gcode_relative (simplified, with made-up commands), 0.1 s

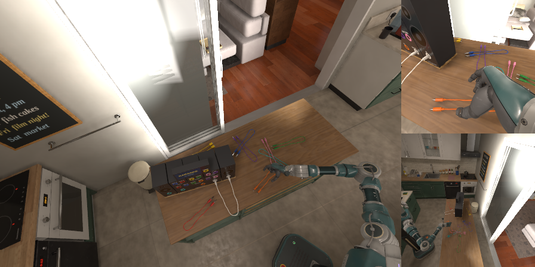R 567 -267 952, 24 52 -82, 89 -46 -4, 49, tips 15 3 124, 15 90 125, 6 43 74, -10 40 66, -21 39 60. Base. Camera 549 236 2213, 41 -35 -84, -79 -59 -14

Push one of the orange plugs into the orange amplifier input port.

G91 G1 X0.7 Y15.0 Z-12.3 A-0.4 B-0.2 C3.5 S48.8
